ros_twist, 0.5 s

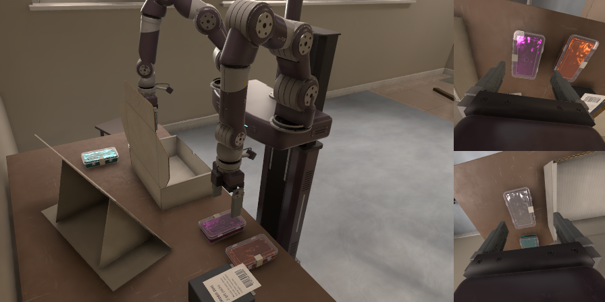R 345 -313 147, 1 0 -100, 0 100 0, 94. L 311 230 115, 0 0 -100, 0 100 0, 94. Base. Camera 730 857 725, -47 -72 -50, -85 52 5

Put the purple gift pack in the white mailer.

right_twist: {linear: {x: -0.002, y: 0.001, z: 0.001}, angular: {x: 0.00, y: 0.00, z: 0.00}}
right_gripper: {position: 0.094}
left_twist: {linear: {x: -0.002, y: 0.001, z: 0.000}, angular: {x: 0.00, y: 0.00, z: 0.00}}
left_gripper: {position: 0.094}
cmd_vel: {linear: {x: 0.020, y: -0.014}, angular: {z: 0.014}}
